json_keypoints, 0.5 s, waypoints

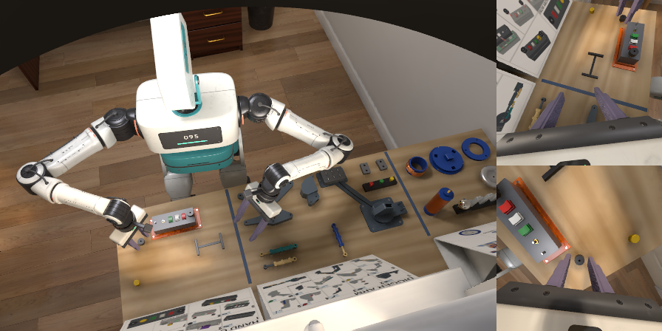R 385 -230 787, 0 0 -100, 81 -59 0, 43. L 416 141 851, 25 -43 -87, -86 -51 0, 75. Base. Camera 877 108 2062, -50 5 -86, 13 99 -2
{"right": {"points": [385.2, -230.7, 906.7, 359.8, -212.0, 786.8, 410.3, -249.0, 786.7]}, "left": {"points": [385.2, 192.7, 955.1, 375.0, 116.9, 851.2, 456.6, 165.5, 851.1]}, "base": [0.0, 0.0, 0.000]}

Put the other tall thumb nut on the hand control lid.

{"right": {"points": [384.9, -230.7, 904.7, 375.9, -223.7, 784.7, 394.2, -237.1, 784.7]}, "left": {"points": [385.5, 193.5, 954.8, 374.7, 117.4, 851.2, 456.8, 165.1, 851.1]}, "base": [-0.1, 0.0, 0.000]}
